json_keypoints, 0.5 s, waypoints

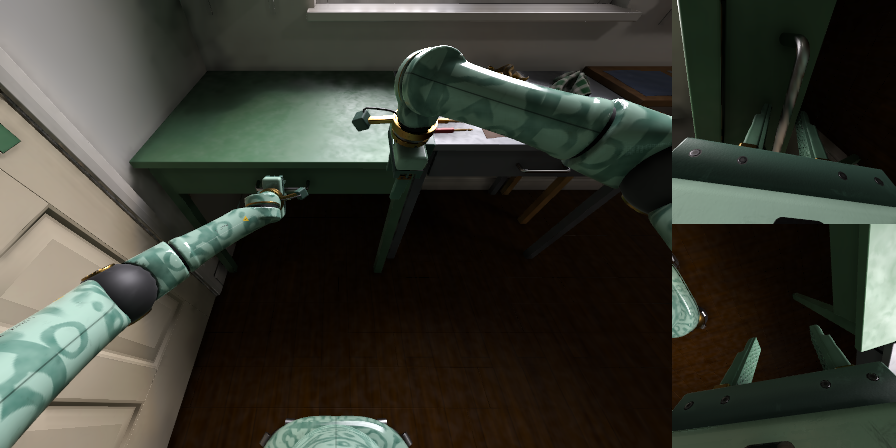R 607 -123 855, 18 1 -98, 98 -1 18, 66. L 768 171 673, 86 0 -51, -51 -1 -86, 33. Base. Head 0 52. Camera 222 0 1194, 61 0 -79, 0 -100 0
{"right": {"points": [584.7, -124.5, 973.1, 564.4, -123.1, 847.3, 648.6, -123.8, 862.8]}, "left": {"points": [664.8, 170.9, 733.6, 754.9, 170.4, 650.0, 781.6, 170.7, 695.5]}, "base": [0.0, 0.0, 0.000], "head": [0.000, 0.908]}

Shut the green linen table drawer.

{"right": {"points": [585.3, -124.6, 973.3, 556.0, -123.2, 845.9, 657.9, -124.0, 864.6]}, "left": {"points": [615.3, 169.8, 766.0, 695.0, 169.4, 665.8, 741.1, 171.1, 742.2]}, "base": [-0.1, 0.0, 0.000]}
